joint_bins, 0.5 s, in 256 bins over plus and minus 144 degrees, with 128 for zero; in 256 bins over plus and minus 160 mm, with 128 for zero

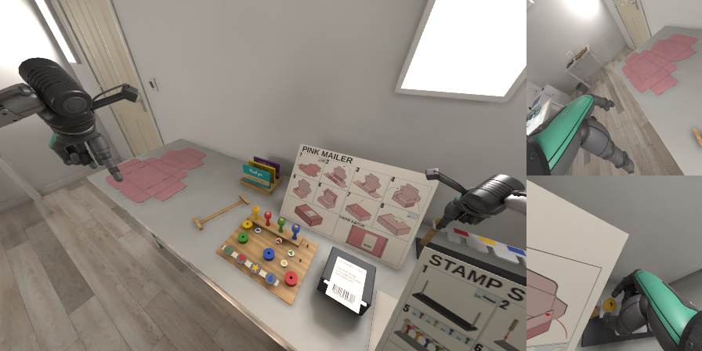R joints 78 70 -85 89 47 -64 80, 561 -471 129, 7 3 -100, 67 -74 3, 20, tips 15 22 124, 15 70 125, 6 44 69, -10 41 61, -22 40 55. L joints 112 85 -90 116 60 -106 88, 427 452 328, 1 0 -100, -42 -91 -1, 96, tips 15 12 123, 24 -106 124, 6 -107 125, -10 -40 66, -21 -39 59. Torso joints 297. Base. Head 9 31. Camera 121 13 569, 80 13 -58, 15 -99 -1

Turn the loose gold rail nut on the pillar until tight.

130 131 126 126 141 141 98 49 128 128 128 128 128 128 128 127 130 128 128 130 128 128 129 128 128 128 128 128 128 128 255 128 128 128 128 128 128 128 128 128 128 128 128 128 128 128 128 128 128 128 128 128
